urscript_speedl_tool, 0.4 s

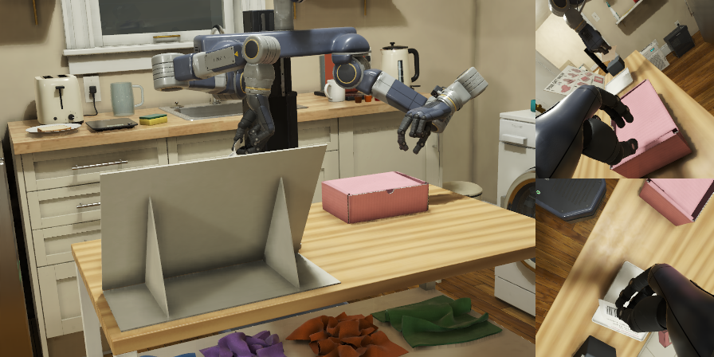R -86 288 1539, -69 71 -18, 68 71 20, 0, tips 14 44 124, 21 55 124, 2 52 124, -10 43 56, -22 42 50. L 363 342 1716, -32 94 -12, 88 35 32, 23, tips 15 -28 125, 24 -65 125, 6 -66 125, -10 -40 66, -22 -39 59. Base. Camera 494, -1 23 97, 100 5 0

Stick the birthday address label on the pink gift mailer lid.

speedl(in_tool([0.011, 0.091, -0.107, -0.24, 0.51, 0.40]), a=5) # right
rq_move(255) # right
set_thumb([0.000, 0.000, 0.000]) # right
set_index([0.000, 0.000, 0.000]) # right
set_middle([-0.001, 0.003, 0.003]) # right
set_ring([0.000, 0.000, 0.000]) # right
set_little([0.000, 0.000, 0.000]) # right
speedl(in_tool([0.000, 0.001, 0.000, 0.00, 0.00, 0.00]), a=5) # left
rq_move(194) # left
set_thumb([0.000, 0.000, 0.000]) # left
set_index([0.000, 0.000, 0.000]) # left
set_middle([0.000, 0.000, 0.000]) # left
set_ring([0.000, 0.000, 0.000]) # left
set_little([0.000, 0.000, 0.000]) # left
set_base([0.000, 0.000, 0.000])
